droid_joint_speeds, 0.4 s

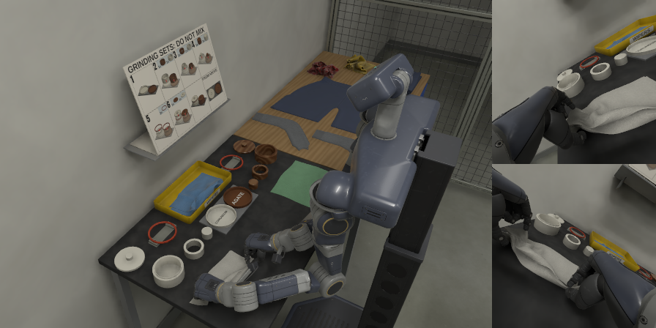R joints -53 23 -32 81 -39 -85 85, 333 205 30, 26 18 -95, 97 -1 26, 0, tips 14 29 124, 18 43 123, 6 45 63, -10 43 56, -22 42 51. L joints 31 -2 26 107 49 -82 -52, 379 377 37, 25 -18 -95, -97 0 -26, 32, tips 15 -14 125, 15 -80 125, 6 -44 74, -10 -40 66, -21 -39 59. Torso joints 604. Base. Camera -92 982 1170, 38 -68 -63, -87 -49 1

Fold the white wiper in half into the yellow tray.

[0.00, 0.00, 0.00, 0.00, 0.00, 0.00, 0.00, 1.00, 0.000, 0.000, 0.000, 0.000, 0.000, 0.000, 0.000, 0.000, 0.000, 0.000, 0.000, 0.000, 0.000, 0.000, 0.000, 0.01, 0.05, 0.02, 0.10, -0.04, -0.13, 0.09, 0.63, 0.000, 0.000, 0.000, 0.000, 0.000, 0.000, 0.000, 0.000, 0.000, 0.000, 0.000, 0.000, 0.000, 0.000, 0.000, 0.000, 0.000, 0.000, 0.000]
